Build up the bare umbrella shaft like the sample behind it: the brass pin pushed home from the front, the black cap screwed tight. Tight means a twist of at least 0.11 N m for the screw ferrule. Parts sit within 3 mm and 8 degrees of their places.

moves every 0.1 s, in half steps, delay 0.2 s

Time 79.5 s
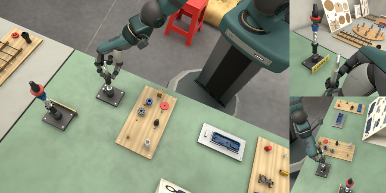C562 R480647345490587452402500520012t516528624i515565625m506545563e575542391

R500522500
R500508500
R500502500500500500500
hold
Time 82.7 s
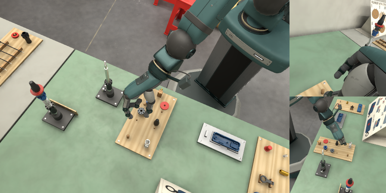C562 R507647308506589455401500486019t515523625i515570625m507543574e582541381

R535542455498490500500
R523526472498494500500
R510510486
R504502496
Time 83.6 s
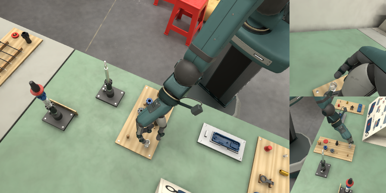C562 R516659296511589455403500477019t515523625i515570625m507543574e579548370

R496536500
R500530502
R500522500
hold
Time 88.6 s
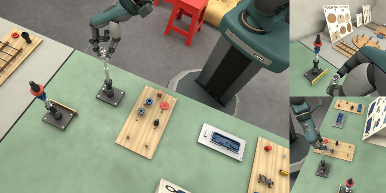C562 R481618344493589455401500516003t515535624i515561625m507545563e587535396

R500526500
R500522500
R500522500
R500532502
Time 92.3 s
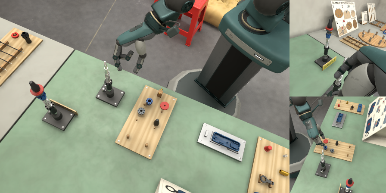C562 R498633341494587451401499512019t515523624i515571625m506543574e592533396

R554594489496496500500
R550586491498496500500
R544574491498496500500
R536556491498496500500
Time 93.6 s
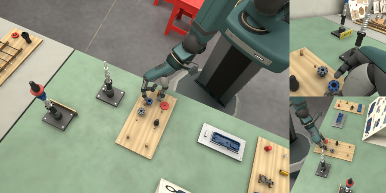C562 R519668336497585447400500505019t515523624i515571625m506543574e577543383

R488518502
R494520502
R496516500
R498512500
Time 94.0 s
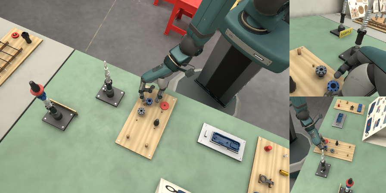C562 R517671336497585447400500506019t515523624i515571625m506543574e574545381

R500506502
hold
hold
hold
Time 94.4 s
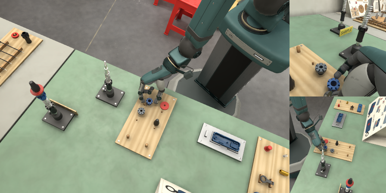C562 R517673336496585447400500506019t515523624i515571625m506543574e572547380

Rt500505500i500495500
hold
Ri500495500
Rt500504500i500495500
Rt500504500i500495500
Rt500501499i500498499
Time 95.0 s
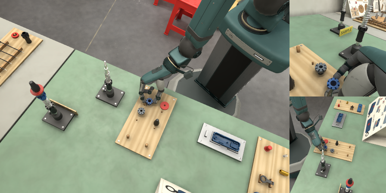C562 R517673336496585447400500506012t515527624i516566626m506543574e572547380

Rt500505498i500494498m500500499
Rt501509497i501491497m500500497
R500486500t501510497i501491497
R498462500t501510498i502491498m500500497
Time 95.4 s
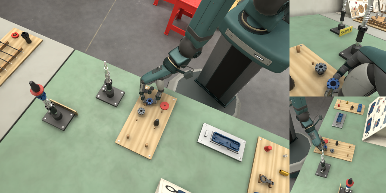C562 R517673336496585447400500506011t515528624i515565625m506543574e572547380

R490436502500502500500m500500497
R478416506500504498500i501491498m500500497
R464406507500506498500t500509498m500500497
R452404509500508500500
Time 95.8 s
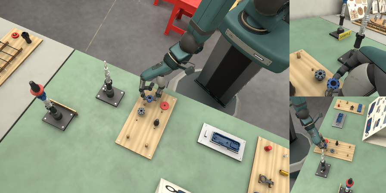C562 R516665337496585447400500507010t516529624i516564625m506544570e577542384

R446404511500508500500m500500497
R444406513500508500500
R444406513500508500500
R444408513500506500500m500500497
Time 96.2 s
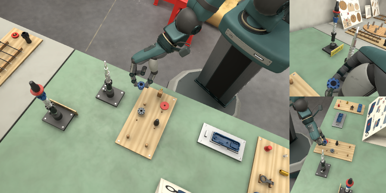C562 R506644338494585447401500512010t515529624i515564625m506544567e589535393

R438416515502508500500
R430434517500508500500
R430458515500508502500m500501499
R440486515500508502500
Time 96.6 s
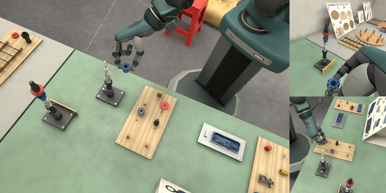C562 R494624341491585448402501518010t515529624i515564625m506544564e593532397

R458500511
hold
R496500504
hold
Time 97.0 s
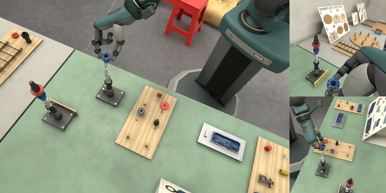C562 R481619344488585449403500523010t515529624i515564625m506545563e588534396

hold
R500508500
R500518500
R500526500
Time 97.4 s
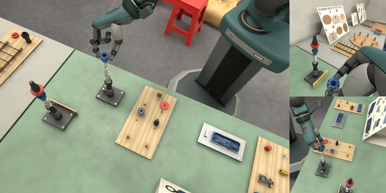C562 R480619344488585449403500523010t515529624i515564625m506545563e587534396

R500532500
R500532500
R500530500
R500524500
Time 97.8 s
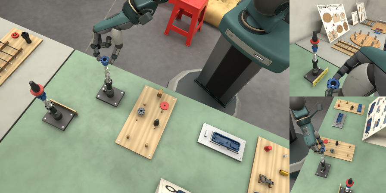C562 R480625344488585449403500523010t515529624i515564625m506545563e585536395

R500518500498502500500
R500514502494504500500
R502514502490508502500
R502518504484512506500
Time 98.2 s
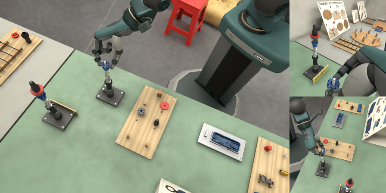C562 R480630344487585448403500523010t515529624i515564625m506545563e583537394

R502522504478514508500
R502520502482512506500
R502516502488508504500
hold
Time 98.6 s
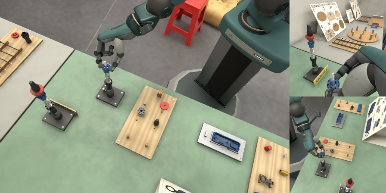C562 R480634344480577440405500532010t515529624i515564625m506545563e581538394

hold
hold
Rt500505499i501495499
Rt499500500i500499500
Rt500498500i500502500
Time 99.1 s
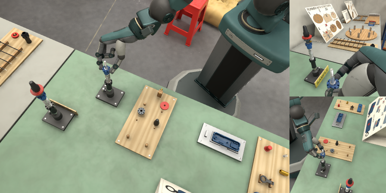C562 R480636344477574437406500535010t515529624i515564625m506545563e580538393

Rt500496500i500504500
Rt500496500i500504500
Ri500504500
Rm500499505
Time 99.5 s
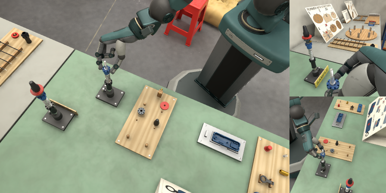C562 R480636345477574437406500535014t515527624i515566625m506545563e580538393

Rm500500506
R500488500i500501500m500500506
R500466500m500500503
R502442498m500500502
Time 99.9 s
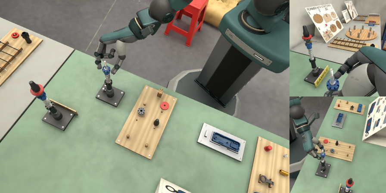C562 R480636345477574437406500535018t515524624i515570626m506544567e580538393

R506422496502496502500m500500502
R518432492508490506500m500500502
R532466487514482512500m500500502
R538498481518478516500m500500502
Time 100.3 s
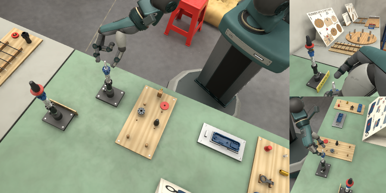C562 R481624344477574437406499534019t515524624i515571626m506544570e587535396

R538516481520476516500m500500502
R538534481520478516500m500500502
R534550483520478518500
R532562483520478518500m500500501
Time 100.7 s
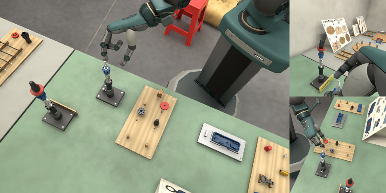C562 R489622341477579444403485518019t515524624i515571626m506544572e593532397

R530566483520478518500
R530566485520480518500
R532566485518480518500
R532566485520480520500
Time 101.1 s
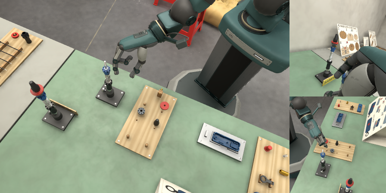C562 R496634338475584452405470498019t515524624i515571626m507544574e588535394

R530566485520480520500
R530566485520480520500
R532566485520480520500
R532564485518480520500
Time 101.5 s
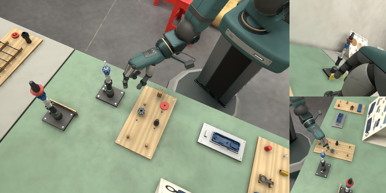C562 R502649336468586461412458478019t515524624i515571626m507544574e580540387

R534560485516482520500
R530550487514484516500
R526534488512488512500
R518520492506492508500
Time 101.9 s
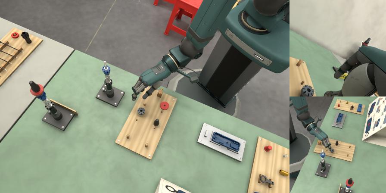C562 R509663333460586468424449460019t515524624i515571626m507544574e571548379

hold
hold
R502500498
hold
